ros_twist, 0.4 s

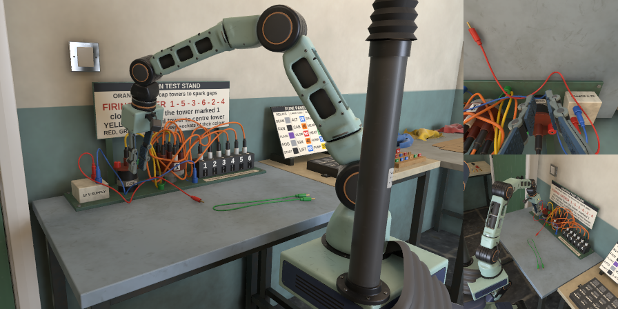R 566 287 116, 33 0 -94, -26 96 -9, 21. Base. Camera -398 655 387, 79 -57 -23, -58 -81 2

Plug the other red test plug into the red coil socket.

twist: {linear: {x: -0.076, y: -0.199, z: -0.041}, angular: {x: -0.35, y: 1.30, z: 0.22}}
gripper: {position: 0.021}
cmd_vel: {linear: {x: 0.000, y: 0.000}, angular: {z: 0.000}}
